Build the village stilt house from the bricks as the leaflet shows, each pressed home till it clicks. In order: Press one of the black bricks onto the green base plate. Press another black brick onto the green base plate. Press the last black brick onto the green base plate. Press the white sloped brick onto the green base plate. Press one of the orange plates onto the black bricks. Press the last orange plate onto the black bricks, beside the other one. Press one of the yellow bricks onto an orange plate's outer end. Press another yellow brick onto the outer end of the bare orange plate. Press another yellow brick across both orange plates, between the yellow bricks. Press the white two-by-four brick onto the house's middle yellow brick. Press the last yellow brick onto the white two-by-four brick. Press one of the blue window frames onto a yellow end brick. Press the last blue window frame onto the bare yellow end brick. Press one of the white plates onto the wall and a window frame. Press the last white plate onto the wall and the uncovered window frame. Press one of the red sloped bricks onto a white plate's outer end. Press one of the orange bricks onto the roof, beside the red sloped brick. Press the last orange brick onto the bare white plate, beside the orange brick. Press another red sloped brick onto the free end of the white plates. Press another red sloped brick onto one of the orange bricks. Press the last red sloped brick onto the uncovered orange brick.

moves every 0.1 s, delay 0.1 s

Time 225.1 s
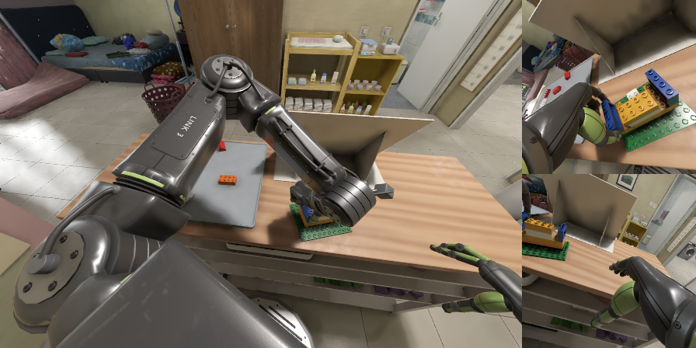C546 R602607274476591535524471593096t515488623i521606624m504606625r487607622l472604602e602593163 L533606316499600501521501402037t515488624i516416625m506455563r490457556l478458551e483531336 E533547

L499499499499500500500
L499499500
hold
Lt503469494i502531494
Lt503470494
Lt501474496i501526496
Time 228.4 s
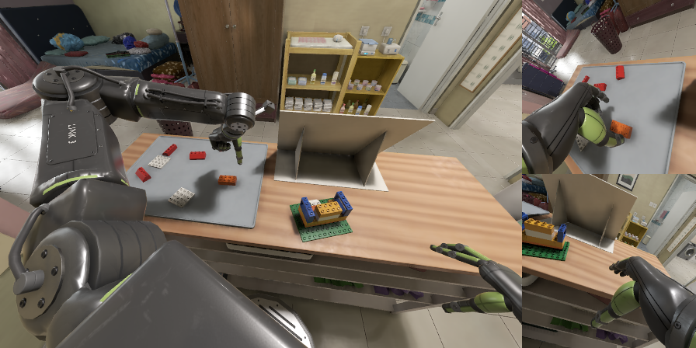C547 R602607274476591535524471593096t515488623i521606624m504606625r487607622l472604602e603593163 L469595364500600500567500426049t515498625i515409626m506456575r490460566l479461560e410537326 E533547

L441505523500487500500
L441505521501487501500
L440505518501488501500
L440506516501488500500
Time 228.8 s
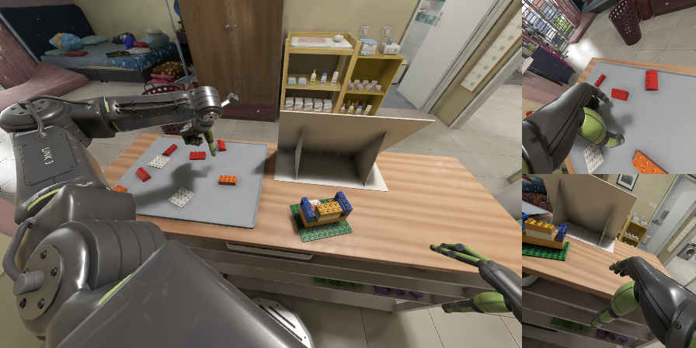C547 R602607274476591535524471593096t515488623i521606624m504606625r487607622l472604602e603593163 L443597374500600500580500440049t515498625i515409626m506456575r490460566l479461560e398547316 E533547

L440508514501488500500
L440509512500488501500
L441511509500488501500
L444512507501489500500
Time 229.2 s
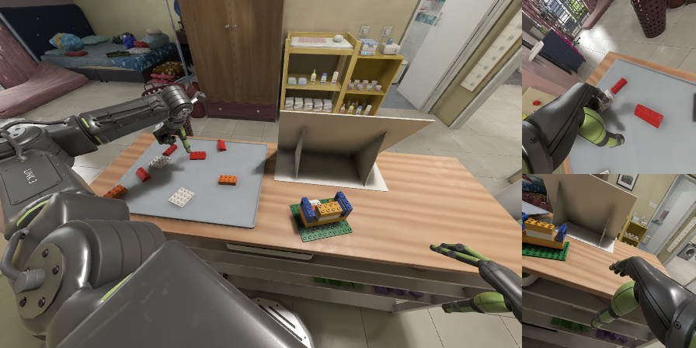C547 R602607274476591535524471593096t515488623i521606624m504606625r487607622l472604602e603593163 L416601380500600499590499456049t515498625i515409626m506456575r490460566l479461560e391553307 E533547

L451514505501490501500
L461515503500492501500
L475515502500495501500
L486514500
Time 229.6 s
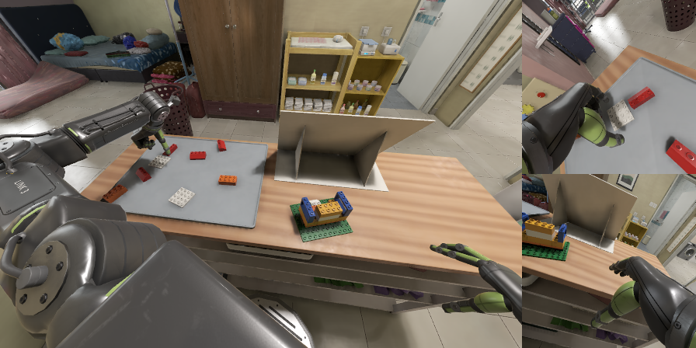C547 R602607274476591535524471593096t515488623i521606624m504606625r487607622l472604602e603593163 L396608382500600500595500468049t515498625i515409626m506456575r490460566l479461560e389555304 E533547

L495509500501499500500
hold
hold
hold
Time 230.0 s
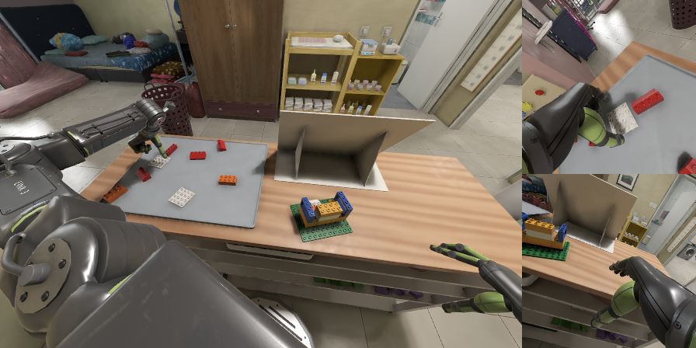C547 R602607274476591535524471593096t515488623i521606624m504606625r487607622l472604602e603593163 L394611382500600500595500469049t515498625i515409626m506456575r490460566l479461560e389555303 E533547

hold
hold
L503498500
hold
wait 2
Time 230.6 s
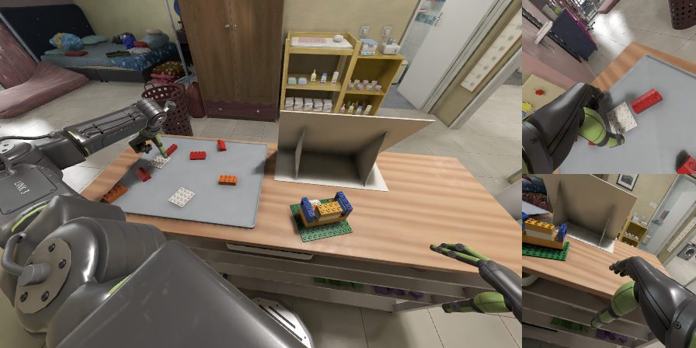C547 R602607274476591535524471593096t515488623i521606624m504606625r487607622l472604602e603593163 L394611382500600500595500469049t515498625i515409626m506456575r490460566l479461560e389555303 E533547

L501505500t500499500
L501511500500499500500t500493500i500506500m500500498r500500498l500500499
L501516500t500497500i500502500m500500499r500500499l501500500
L501518500t500489500i500510500m500500498r500500498l500500498
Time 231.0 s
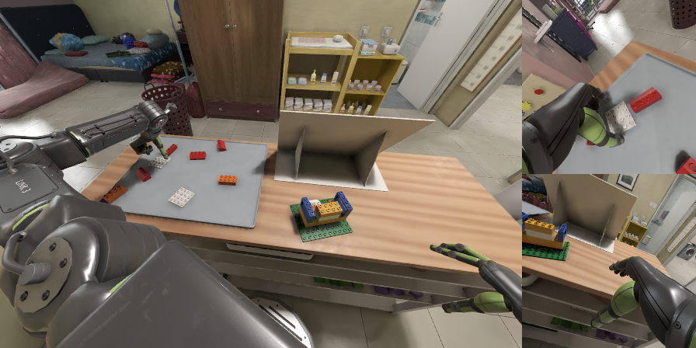C547 R602607274476591535524471593096t515488623i521606624m504606625r487607622l472604602e603593163 L394614382500600500595500470044t515494625i515413626m506456573r490460565l479461559e390555304 E533547

L500515500t500504500i500496500m500500501r500500501l500500501
L500508500i500495499l500500501
L501503500
hold
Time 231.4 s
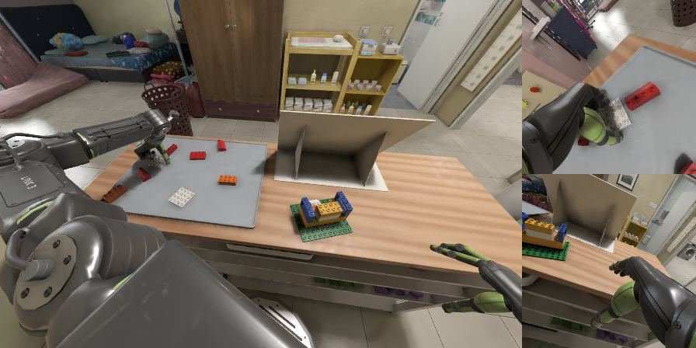C547 R602607274476591535524471593096t515488623i521606624m504606625r487607622l472604602e603593163 L394620382500600500595500470047t515496625i515410626m506457574r490460566l479461560e390554305 E533547

hold
hold
L501500499t500498498i500506493
L501501499t500497496
L500503499t500496493i500504492
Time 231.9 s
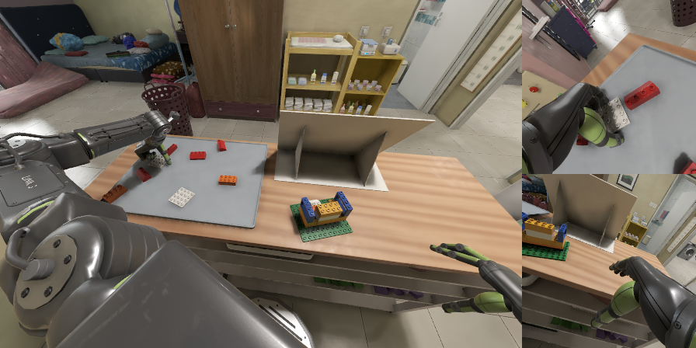C547 R602607274476591535524471593096t515488623i521606624m504606625r487607622l472604602e603593163 L394621382500600500596500470044t516495623i515415620m506456574r490460566l479461560e390554305 E533547

L500504500t500496493i500503492
L501503500t499495492i500504492
L501502500t500494491i501504493
Lt500494492i501505496
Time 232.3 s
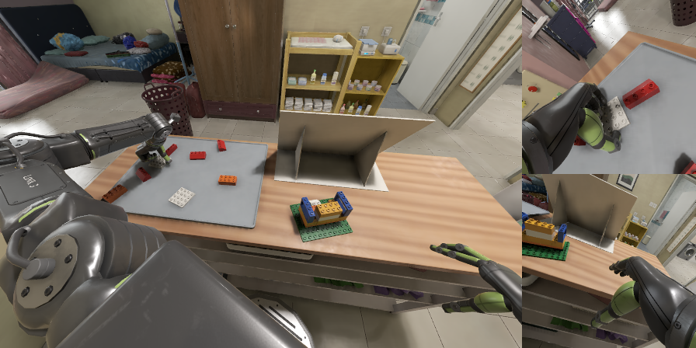C547 R602607274476591535524471593096t515488623i521606624m504606625r487607622l472604602e603593163 L394623382500600500595500470036t515489613i516420610m506456574r490460566l479461560e390554306 E533547

Lt501495494i500499501
Lt500497498
Lt500495501i501507498m500500499r500500499l500500499
Lt500489501i502514495m500500497r500500497l500500497
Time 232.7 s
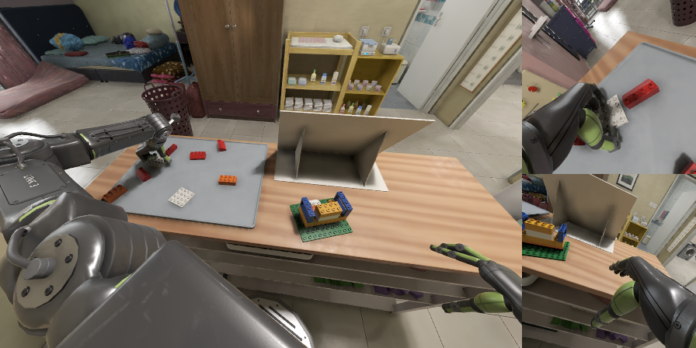C547 R602607274476591535524471593096t515488623i521606624m504606625r487607622l472604602e603593163 L394623382500600500595500470032t516485608i516420610m506456574r490460566l479461560e390554306 E533547

L500499500t501483498i503519492l501500497
L500495500t502481496i502516494m500500497r500500497
L501490499t502480495m500500497r500500497l501499498
L505482498500501500500i502515495m500500497l501500498
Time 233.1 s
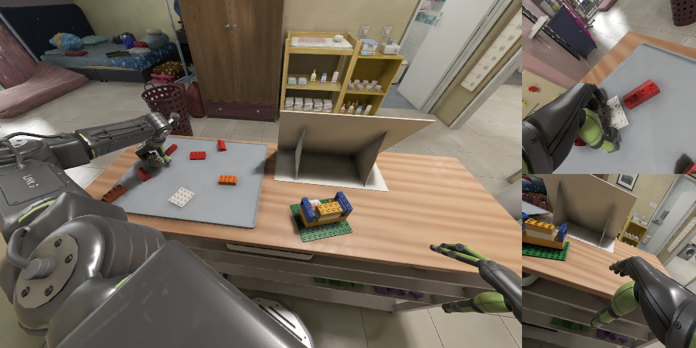C547 R602607274476591534524471593096t515488623i521606624m504606625r487607622l472604602e603593163 L394621382500600500596500470032t515487611i516422608m506456570r490460562l479461556e390554305 E533547

L512476497500502500500m500500497r500500497l500500498
L527476494500505501500m500500497l500500498
L543479490500508501500t503480495m500500497r500499497l500500498
L555483487500510500500
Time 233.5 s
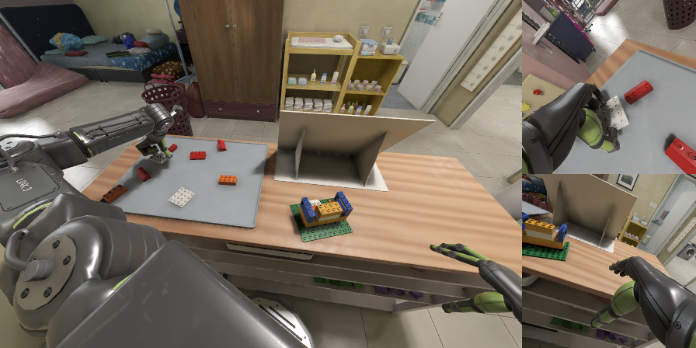C547 R602607274476591535524471593096t515488623i521606624m504606625r487607622l472604602e603593163 L405612380500600501593501464032t514487611i516422608m506456566r490460559l479460553e390554305 E533547

L560485485499511500500i502515496m500500497r500499498l500499498
L562487484499511500500
L563488483500512500500
L563490481500512500500m500499499r499499499l500499499
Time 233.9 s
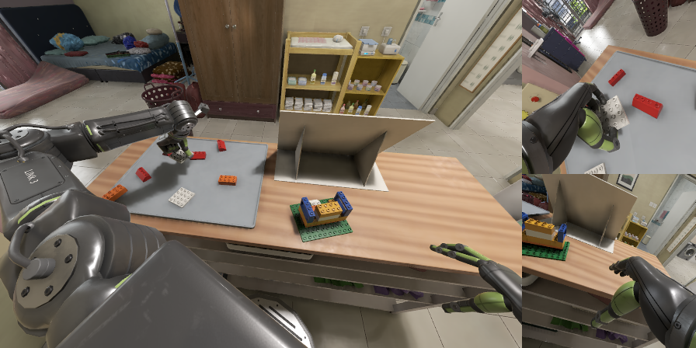C547 R602607274476591534524471593096t515488623i521606624m504606625r487607622l472604602e603593163 L431606373499600501586501448032t515486611i516421609m506456563r490459557l479459552e394551311 E533547

L563490481499512499500
L562491480499512499500e527485527
L562491479499512500500r500498499e532481529
L562491478500511500500e539480530
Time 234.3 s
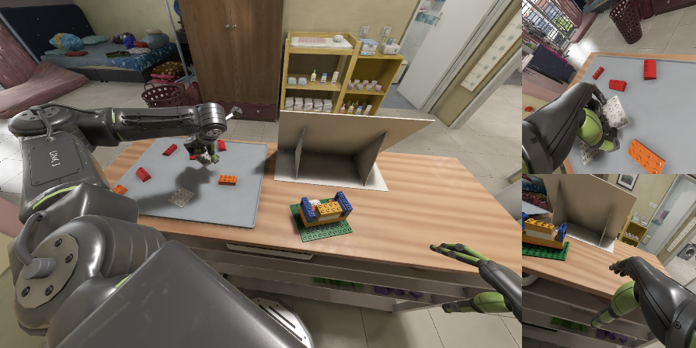C547 R602607274476591534524471593096t515488623i521606624m504606625r487607622l472604602e603593163 L458602364499600500575501434032t515486611i516421609m506455563r490458556l478459551e406544323 E533547

L562492477500511500500e543482529
L561493477499512499500e547485526
L560493476499512499500e550484522
L559493475499512499500e554483518
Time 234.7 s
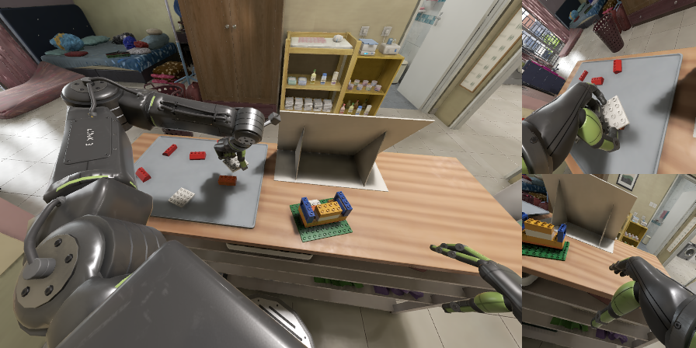C547 R602607274476591534524471593096t515488623i521606624m504606625r487607622l472604602e603593163 L485599354500600500562500422032t515486611i516421609m506455563r490457556l478459551e426537335 E533547

L560493474500512500500e559478514
L560494473500512500500e562475508
L559495473500511500500e561481503
L558495472500511499500e559489499
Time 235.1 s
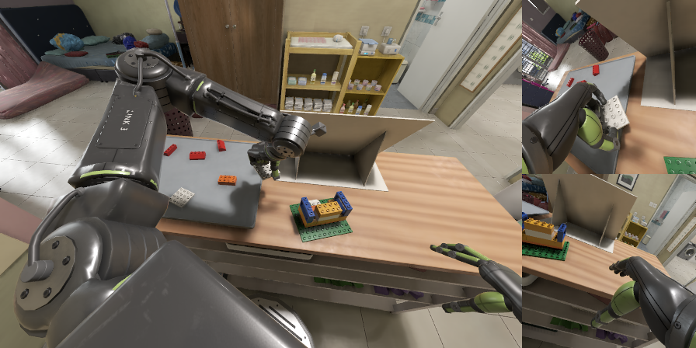C547 R602607274476591534524471593096t515488623i521606624m504606625r487607622l472604602e602593163 L511597343499600500548501412032t515486611i516421609m506455563r490457556l478459551e453528339 E533547

L557495471499512499500e558485492
L557496470499512499500e557485487
L556496471500511500500e555492485
L552497472500511500500e550499484
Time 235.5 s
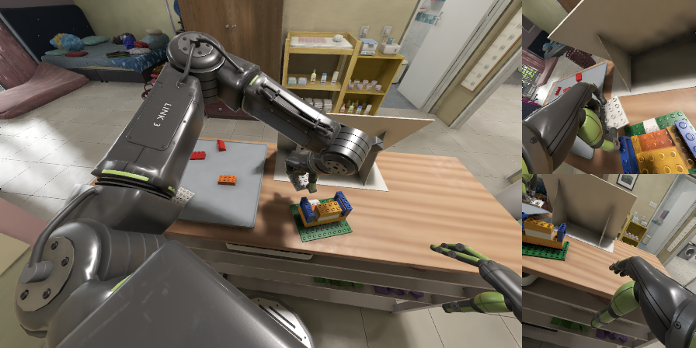C547 R602607274476591534524471593096t515488623i521606624m504606625r487607622l472604602e602593163 L536595330499600500532500405032t515486611i516421609m506455563r490457556l478459551e478523334 E533547

L546499474500510499500e542502484
L536502479500508499500
L527503484500506499500
L514506491
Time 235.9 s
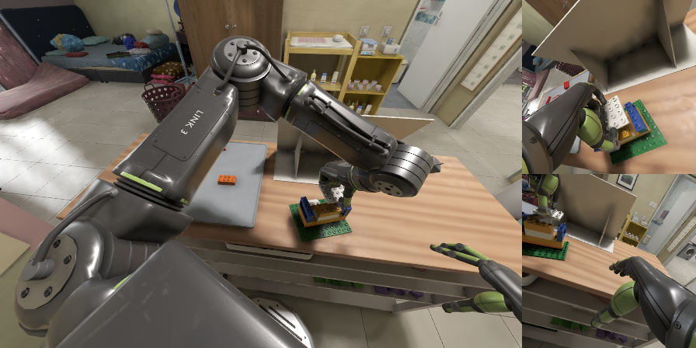C547 R602607274476591535524471593096t515488623i521606624m504606625r487607622l472604602e602593163 L553596321499600500520500402032t515486611i516421609m506455563r490457556l478459551e494524328 E533547

L504508497
L499505500t503481494i502516497
hold
hold
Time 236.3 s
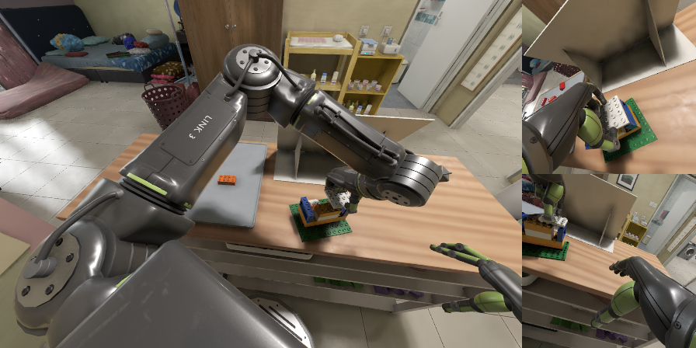C547 R602607274476591534524471593096t515488623i521606624m504606625r487607622l472604602e602593163 L555599320500600500520500402032t515485610i515420611m506455563r490457556l478459551e495526328 E533547

hold
Li503518494
hold
L497499500
L496500500
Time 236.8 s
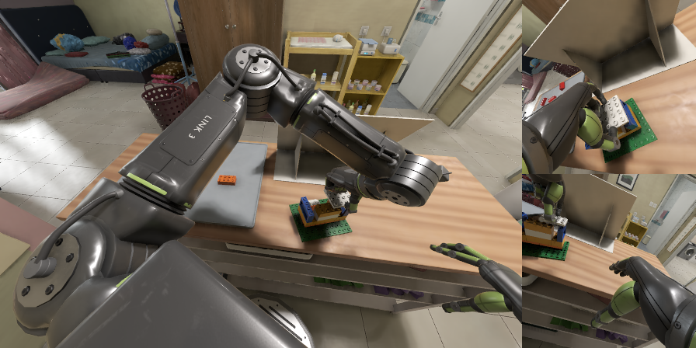C547 R602607274476591535524471593096t515488623i521606624m504606625r487607622l472604602e602593163 L554599320500600500520500402032t515485609i515420611m506455563r490457556l478459551e495526328 E533547

hold
hold
L499502498
L499506497501499500500
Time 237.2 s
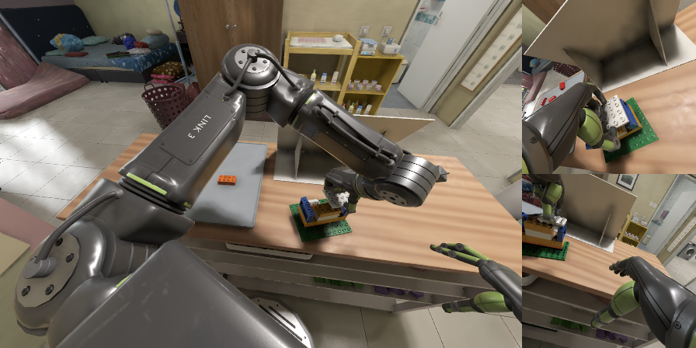C547 R602607274476591535524471593096t515488623i521606624m504606625r487607622l472604602e602593163 L554599320500600500520500402032t515485609i515420611m506455563r490457556l478459551e495526328 E533547

L499507498
L499505500
hold
hold
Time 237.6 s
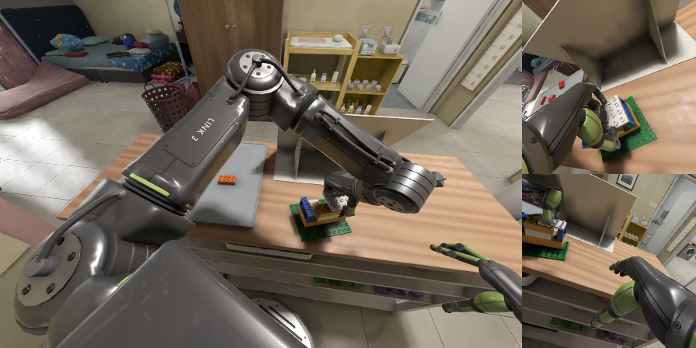C547 R602607274476591535524471593096t515488623i521606624m504606625r487607622l472604602e602593163 L554601320500600501520501402032t516485609i515420611m506455563r490457556l478459551e496528328 E533547

L498506500500500501500
L498512499
L497516499499501501500
L497517499499501502500t501483499i503519493
L497517500
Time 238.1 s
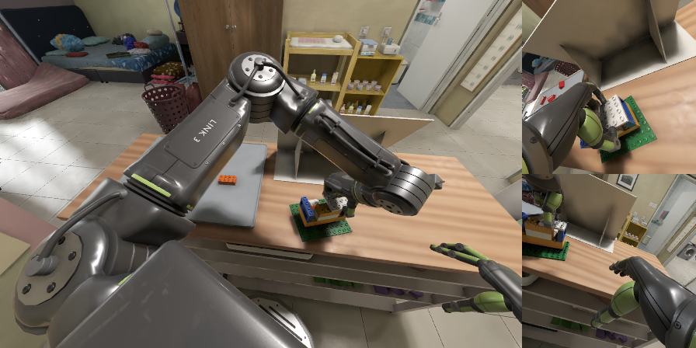C546 R602606274476591535524471593096t515488623i521606624m504606625r487607622l472604602e602593164 L555603320499600502520502402032t516485607i515419609m506455563r490457556l478459551e497529329 E533547

hold
hold
hold
L498505499498500500500t500491500i501509499e501499499
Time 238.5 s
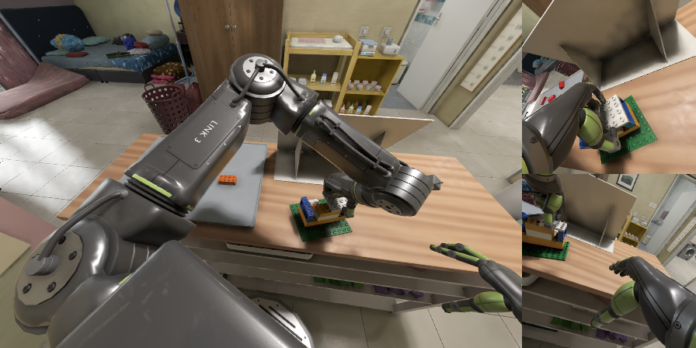C546 R602606274476591535524471593096t515488623i521606624m504606625r487607622l472604602e602593164 L555603320499600502520502402033t516486608i516420607m506455563r490457556l478459551e497529329 E533547

L499496500t500499500i500501500
L499492500t499503502i499498503
L499488500t499505505i499496506
L498486499t500508510i499491513m500501503r500501502l500501501
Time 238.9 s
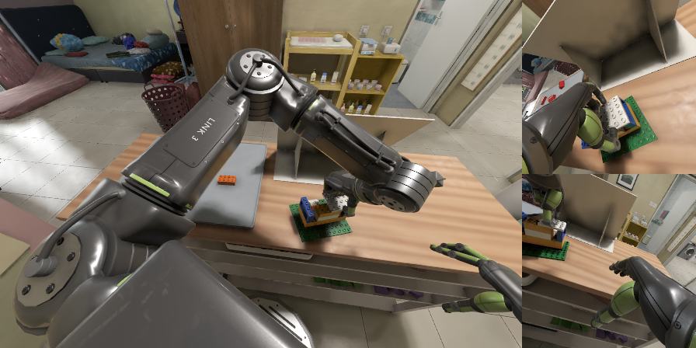C547 R602607274476591534524471593096t515488623i521606624m504606625r487607622l472604602e602593163 L554601320499600500520501402036t515488611i515418611m506455563r490457556l478459551e496527328 E533547

L497485500501501499500t500509513i500493514m500501506r500504504l501503503
L493483504500506499500t500505509m500500506r500501505l501502505
L486482508500512500500t502502504i501498504m500500506r500501503
L477486514500519500500t502501501m500500506r500499504l500500502
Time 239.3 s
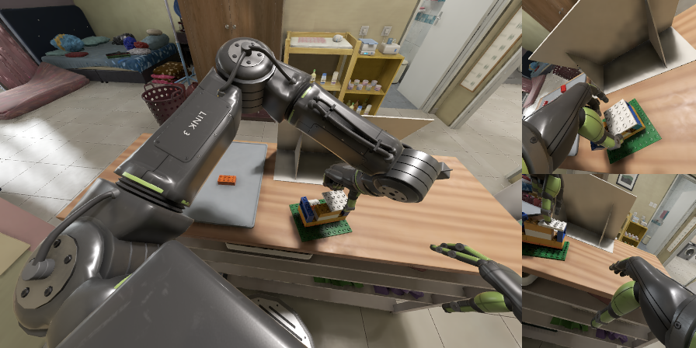C547 R601607274476591535524471593096t515488623i521606624m504606625r487607622l472604602e602593163 L551594322499600501511501401048t515496624i515410625m506456569r490459561l479461555e489523330 E533547

L470491519500526500500l500500502
L464495521500530500500r500499503e434496517
L461497522500532500500t498501500r500500502l501500502e425501513
L459497521500533500500t498500500e418509508
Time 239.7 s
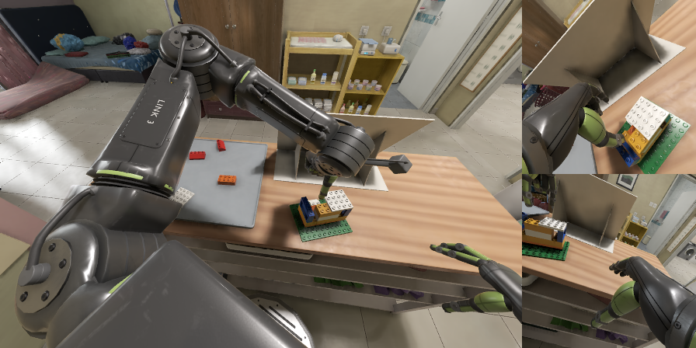C547 R602606274476591535524471593096t515488623i521606624m504606625r487607622l472604602e602593163 L537591330500600501469500405050t516498624i515409625m506456574r490458564l479461557e462521337 E533547

L457498520500533500500r500501501l500500502e414516500
L455499519500533501500r500501501e412522491
L454500518500533501500e417528482
L454501517500531500500r500501501e425527474
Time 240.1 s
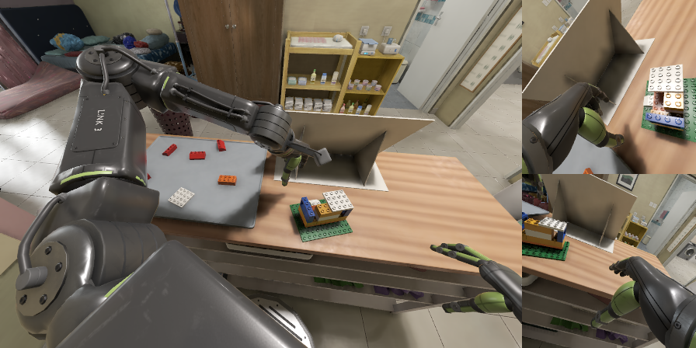C547 R602607274476591535524471593096t515488623i521606624m504606625r487607622l472604602e602593163 L519591338500600500427500432050t515498624i515409625m506456574r490459565l478461559e425531333 E533547

L455502515500529500500
L456502513501528500500
L455502511501527500500
L452503509500527501500
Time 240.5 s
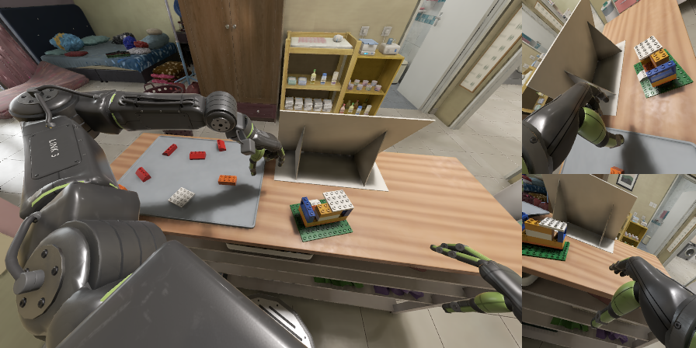C547 R602606274476591535524471593096t515488623i521606624m504606625r487607622l472604602e603593163 L500592344501600500406501467050t515498624i515409625m506456574r490460566l478461559e402543320 E533547

L446505507500529501500
L440507505500530501500
L437508502500528501500
L436509498500526501500
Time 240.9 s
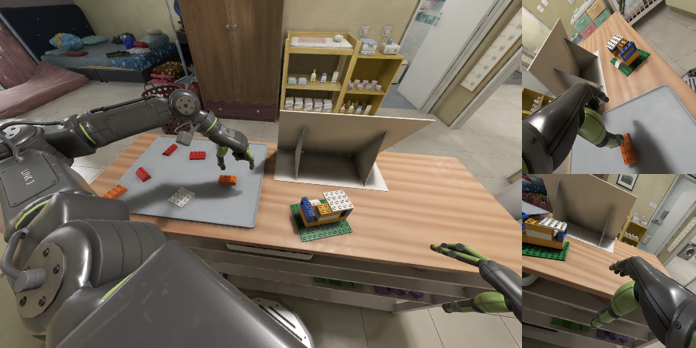C547 R602606274476591535524471593096t515488623i521606624m504606625r487607622l472604602e603593163 L475595346501600500400501508050t515498624i515409625m506456574r490460566l478461559e391553307 E533547

L436511494500523502500e485522472
L438513490500520502500
L441516487500516502500
L444518485500512502500
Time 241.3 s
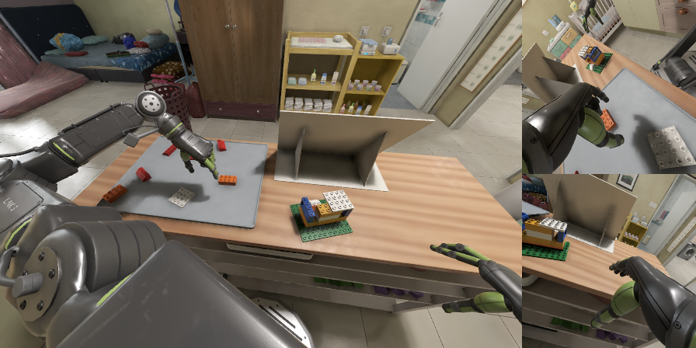C547 R602607274476591535524471593096t515488623i521606624m504606625r487607622l472604602e603593163 L448601342502600500407501536050t515498624i515409625m506456574r490460566l478461559e385563294 E533547

L455519487500509502500
L466520489499506502500
L479518493499504502500
L490515496
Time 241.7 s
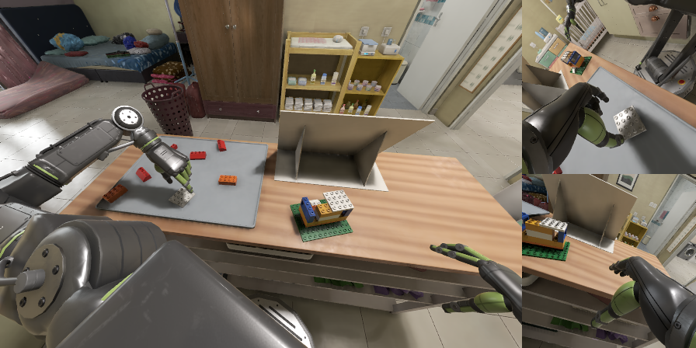C547 R602607274476591535524471593096t515488623i521606624m504606625r487607622l472604602e603593163 L432609337501600500411501545050t515498624i515409625m506456574r490460566l478461559e383567285 E533547

L497508499
hold
hold
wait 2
L501500500
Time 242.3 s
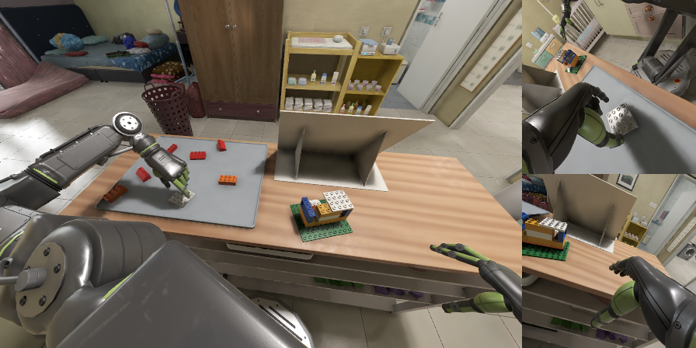C547 R602607274476591535524471593096t515488623i521606624m504606625r487607622l472604602e603593163 L431611337500600500411500545050t515498624i515409625m506456574r490460566l478461559e382567284 E533547

L502500501
Le501504501
hold
hold
hold
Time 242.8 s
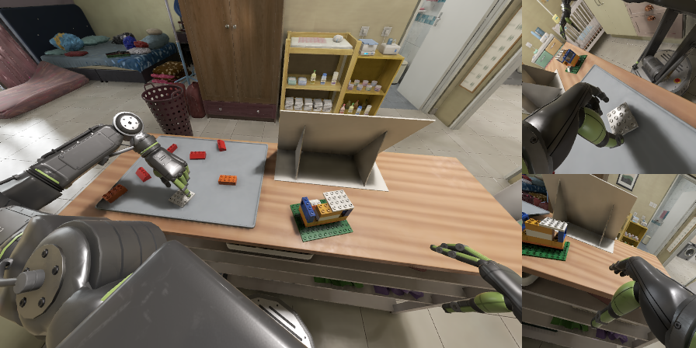C547 R602606274476591535524471593096t515488623i521606624m504606625r487607622l472604602e603593163 L431611337500600500411500545050t515498624i515409625m506456574r490460566l478461559e383567285 E533547

L500505499i500501500
L499510500
L499515500
L500518500
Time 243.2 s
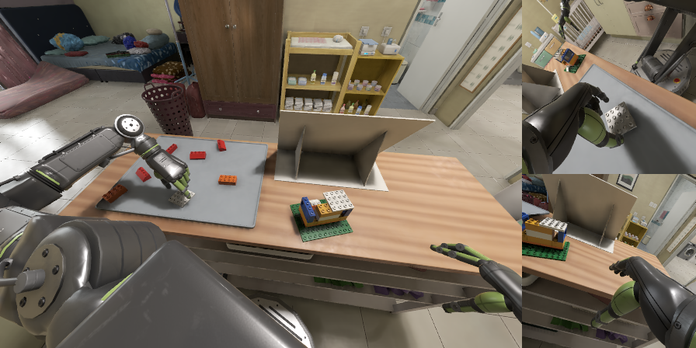C547 R602606274476591535524471593096t515488623i521606624m504606625r487607622l472604602e603593163 L431615337500600500411500545050t515498624i515409625m506456574r490460566l478461559e383567284 E533547

L501514500
L501508501501500501500
hold
L501500500500500500500
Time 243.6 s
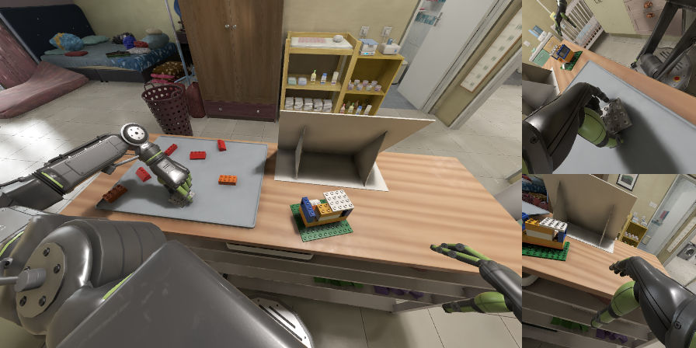C547 R602606274476591535524471593096t515488623i521606624m504606625r487607622l472604602e603593163 L431620337500600500411500545050t515498624i515410625m506456574r490460566l478461559e383567284 E533547

hold
hold
L500501500t500498499i499503496
L500502500t500494493i500505493
L501503500i500505492
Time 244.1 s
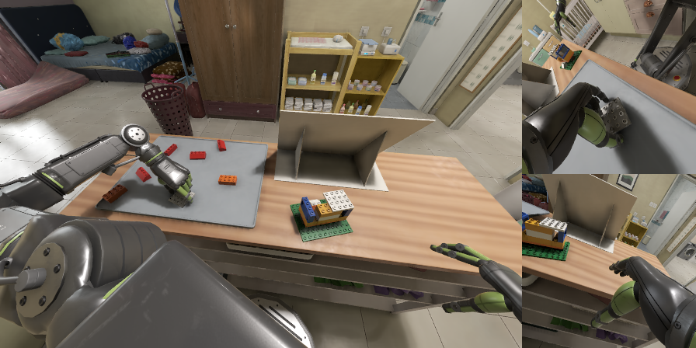C547 R602606274476591535524471593096t515488623i521606624m504606625r487607622l472604602e603593163 L431621337500600500411500545045t515496623i515414622m506456574r490460566l478461559e383567284 E533547

L501504500t500495493i500504492
L501504501t500495491i500504492
Lt500495491i500505492
L501501500t500495498i500503501
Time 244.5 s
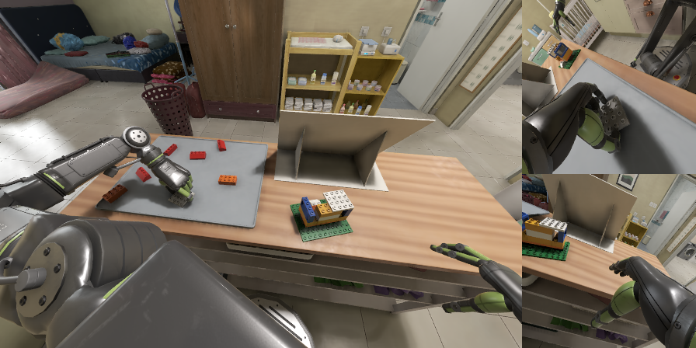C547 R602606274476591535524471593096t515488623i521606624m504606625r487607622l472604602e603593163 L431622337500600500411500545036t515488611i515418611m506456574r490460566l478461559e383567284 E533547

Lt500497503i500504503m500500499r500499498l501500499
Lt500495502i501508499m500500497l501499498
Lt500493498i501508496r500500497
Lt500491497m500500497r500500497l500500498
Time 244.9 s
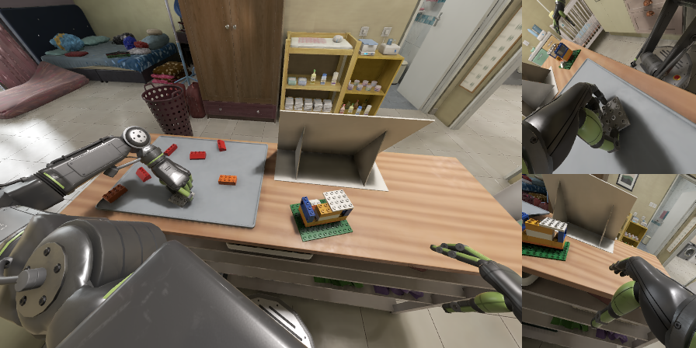C547 R602606274476591535524471593096t515488623i521606624m504606625r487607622l472604602e603593163 L431622337500600500411500545035t515488612i515419612m506456571r490459564l479460558e382567285 E533547

L500500501i501509497m500500497l500500498
L500496500
L501492500t501489498i502511497m500500498r500499498l500499498
L507486499500501500500
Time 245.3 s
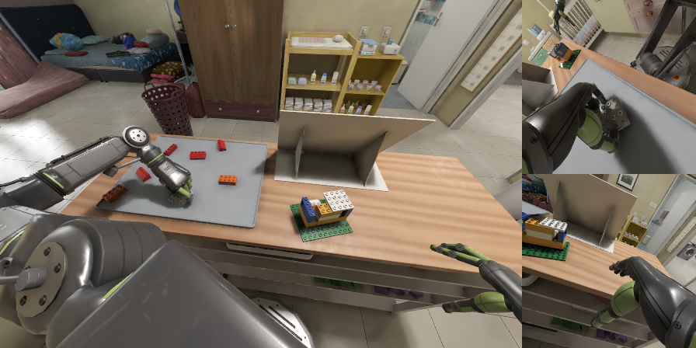C547 R602606274476591535524471593096t515488623i521606624m504606625r487607622l472604602e603593163 L431621337500600500411500545035t515488612i515419611m506456568r490459561l479460556e383567284 E533547

L516481497500504500500t501488498i502512497m500500499e502500506
L530481494500507500500t500487497m500500499r499499499l500500499
L542483493500510500500t500486497i501513496m500500499r499499499
L551484491500512500500
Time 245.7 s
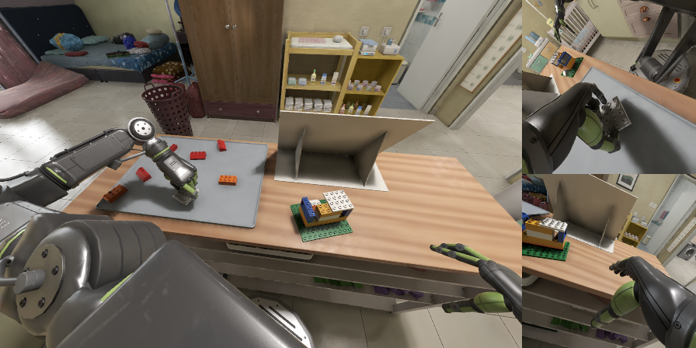C547 R602607274476591535524471593096t515488623i521606624m504606625r487607622l472604602e603593163 L443614335500600500416500554035t516488611i515419611m506456567r490458560l478459554e384565290 E533547

L556483490500513500500t500484497i502515496m500500498r500500498l500500499
L558484489500514500500
L559485488500514500500t501483496i503516495m500499498l501499499
L560486488499514499500
